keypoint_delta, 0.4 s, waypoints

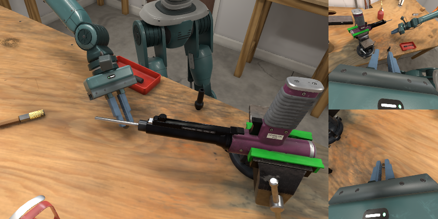R -67 469 432, 39 71 -59, -83 -1 -56, 11. L 351 194 579, -71 54 -45, -54 1 84, 24. Base. Camera 514, 4 70 71, 100 -6 0

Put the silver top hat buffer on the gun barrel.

R478453465466507483466517509
